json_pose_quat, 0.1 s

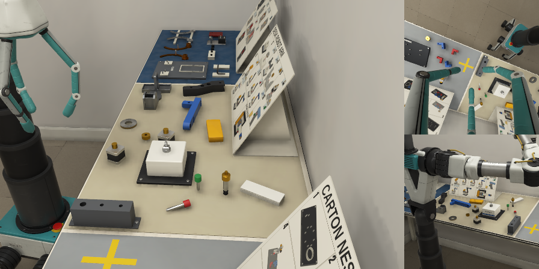R 443 -416 355, 0 0 -100, 0 100 0, 64, tips 0 -38 199, 33 19 199, -33 19 199. Base. Camera 841 -919 686, -19 82 -55, 98 22 -1
{"arm": {"position": [0.443, -0.416, 0.355], "rotation": [0.001, 0.000, -1.000, -0.001], "gripper": 0.064, "thumb": [0.000, -0.038, 0.199], "index": [0.033, 0.019, 0.199], "middle": [-0.033, 0.019, 0.199]}, "base": [0.000, 0.000, 0.000]}

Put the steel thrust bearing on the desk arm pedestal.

{"arm": {"position": [0.444, -0.416, 0.354], "rotation": [0.001, 0.000, -1.000, 0.000]}, "base": [-0.002, 0.061, 0.002]}
